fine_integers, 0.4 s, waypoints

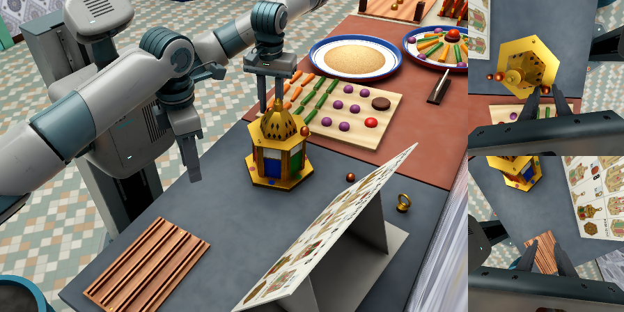R 454 -98 240, 0 0 -100, 88 -47 0, 42. L 386 254 152, 0 0 -100, -95 -30 0, 32. Base. Camera 939 -449 794, -53 52 -67, 75 66 -8
45381,-9801,24039,-26940,-16115,4,4242,38611,25440,15170,25349,-18542,24,3213,0,0,0

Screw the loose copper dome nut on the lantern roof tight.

45377,-9796,24037,-26942,-16115,10,4242,38575,25437,15161,31165,-3842,6,3690,-7,11,2
